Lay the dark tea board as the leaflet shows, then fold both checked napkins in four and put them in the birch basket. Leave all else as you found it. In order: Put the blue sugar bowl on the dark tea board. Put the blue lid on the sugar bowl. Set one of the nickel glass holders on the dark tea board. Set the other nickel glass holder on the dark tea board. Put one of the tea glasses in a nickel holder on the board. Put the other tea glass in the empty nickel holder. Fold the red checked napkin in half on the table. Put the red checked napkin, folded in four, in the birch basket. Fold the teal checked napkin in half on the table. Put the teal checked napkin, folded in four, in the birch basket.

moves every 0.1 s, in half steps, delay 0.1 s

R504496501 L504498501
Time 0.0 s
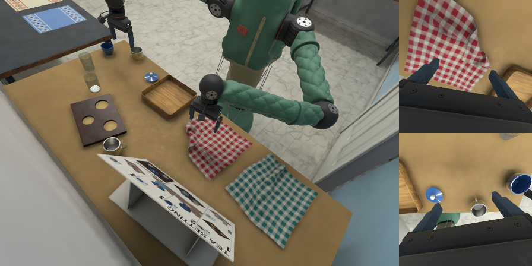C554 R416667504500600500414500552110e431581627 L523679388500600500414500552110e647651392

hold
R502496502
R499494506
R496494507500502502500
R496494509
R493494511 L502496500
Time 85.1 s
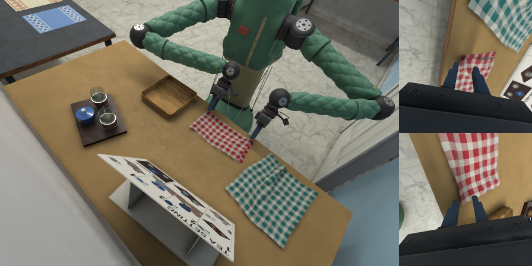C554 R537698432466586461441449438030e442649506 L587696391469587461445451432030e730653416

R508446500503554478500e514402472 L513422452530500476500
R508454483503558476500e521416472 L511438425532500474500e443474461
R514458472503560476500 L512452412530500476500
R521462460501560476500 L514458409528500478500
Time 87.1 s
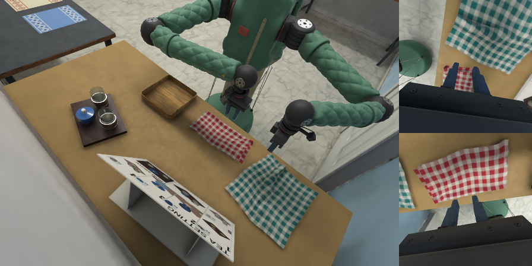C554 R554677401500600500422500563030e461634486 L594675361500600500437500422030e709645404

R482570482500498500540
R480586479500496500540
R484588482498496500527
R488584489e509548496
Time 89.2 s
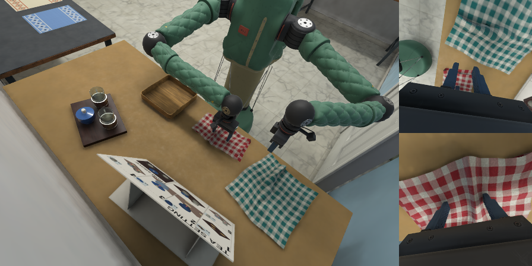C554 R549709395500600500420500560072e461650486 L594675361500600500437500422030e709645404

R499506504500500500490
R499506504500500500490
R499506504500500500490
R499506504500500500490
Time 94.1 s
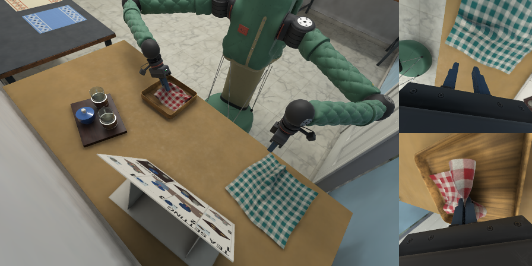C554 R478699456540586468432551553003e414656593 L593675361500600500437500422030e710645404

R492514506e500504510
hold
hold
hold
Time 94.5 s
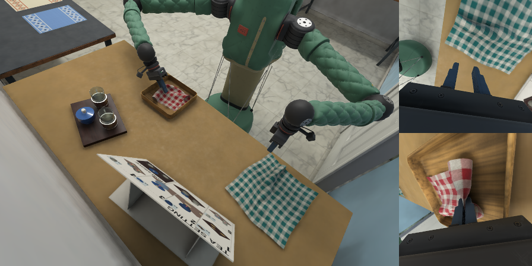C554 R475704457545582465435557550003e415657598 L593675361500600500437500422030e710645404

hold
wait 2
R502498500
R504498501
hold
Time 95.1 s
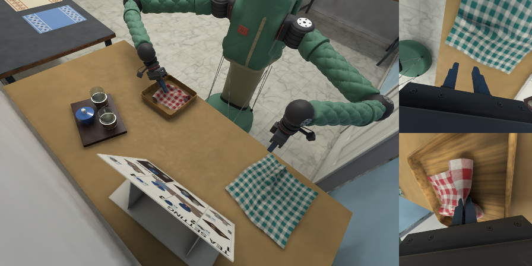C554 R476704457545582465435557550003e415657598 L593675361500600500437500422030e710645404

hold
hold
R500496502498500500527
hold
hold
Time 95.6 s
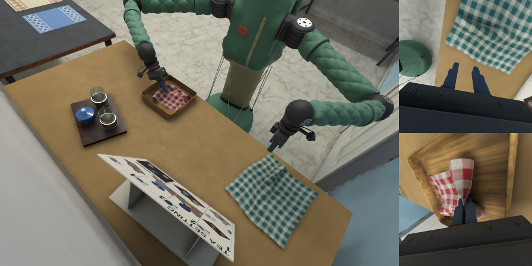C554 R476703457545582464435557550006e415657598 L593675361500600500437500422030e710645404

R502498500
hold
hold
R497492505
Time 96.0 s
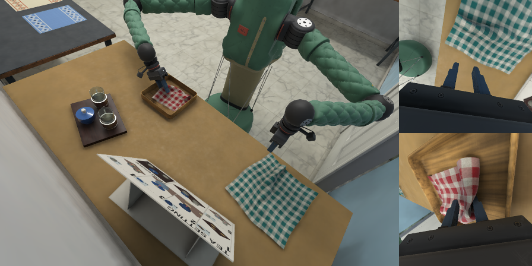C554 R476703457545582464435557550030e415657598 L593675361500600500437500422030e710645404

R489480512
R480464518
R472446522500498500500
R479448522501486506500
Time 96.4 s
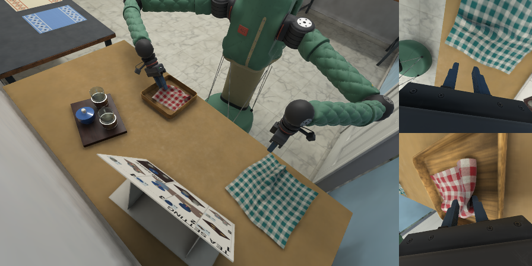C554 R472698460545582464435557550030e415655601 L593675361500600500437500422030e710645404

R491468512498464516500
R501482504497450522500
R506488499499446524500
R509488498499444524500e496492436
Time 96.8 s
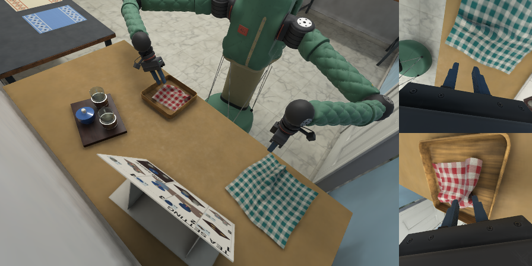C554 R471692462543587476417549528030e414653598 L593675361500600500437500422030e710645404

R511486498497446524500
R511484498496446526500
R511486498496446526500
R509488496497446524500
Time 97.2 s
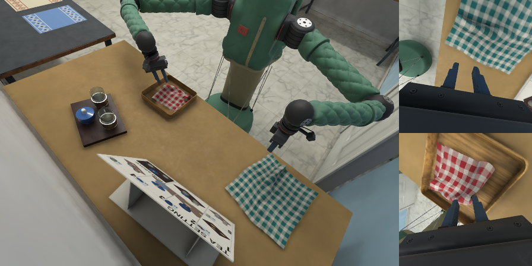C554 R473689461531595491406530485030e414651585 L593675361500600500437500422030e710645404

R507486495499446524500
R508486494499446524500
R508486494497446524500e504484448
R508486494497448524500
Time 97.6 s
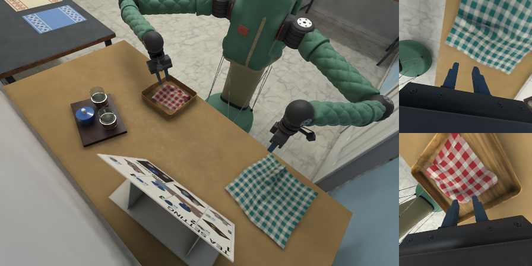C554 R474687459518598499414515451030e414649576 L593675361500600500437500422030e710645404

R505484495497448524500
R505486495498456520500
R503490497499470514500
R502494498498484508500
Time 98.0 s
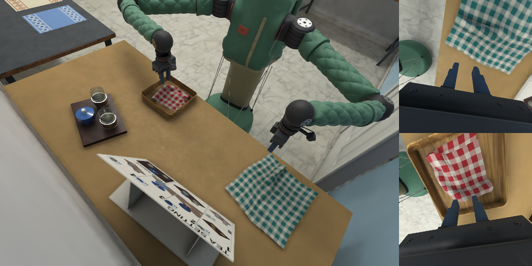C554 R475685458502600500435501424030e415645569 L593675361500600500437500422030e710645404

R502496502500494502500
hold
R500498502
hold
hold
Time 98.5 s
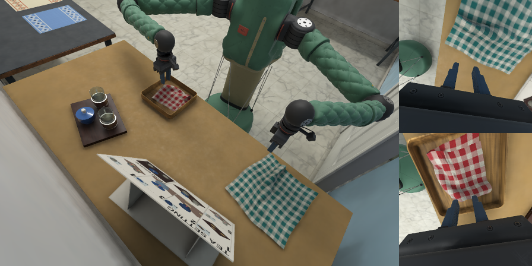C554 R475684458500600500439500421030e415645567 L593675361500600500437500422030e710645404

hold
R499498504
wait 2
R500498502
hold
R500500502500500500540
R502512500500500500540
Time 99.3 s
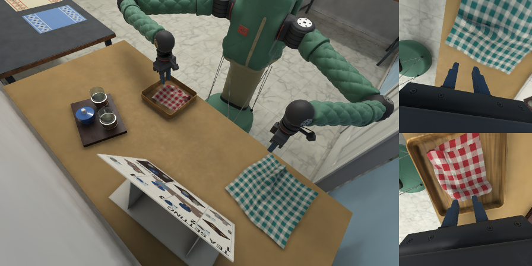C554 R475684458500600500438500421030e415645568 L593675361500600500437500422030e710645404

R504528499500500500540
R507550497500500500530
R504564499
R494562507
